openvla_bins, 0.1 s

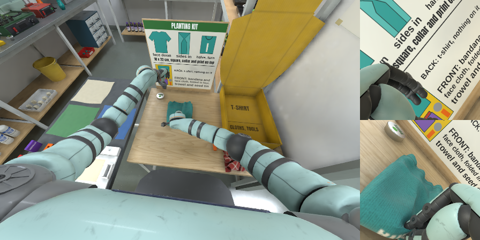R -11 2 787, 1 47 88, 11 -88 46, 0, tips 10 29 105, 20 36 103, 4 42 105. L -82 -240 740, 13 24 96, -34 92 -19, 30, tips 13 -18 104, 17 -61 105, 3 -61 105. Base. Head 7 55. Camera 1480, 0 -54 -84

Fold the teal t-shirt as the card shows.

128 128 127 128 128 128 0 128 128 128 128 128 128 128 128 128 128 128 128 128 128 128 97 128 128 128 128 128 128 128 128 128 128 128 128 128 128
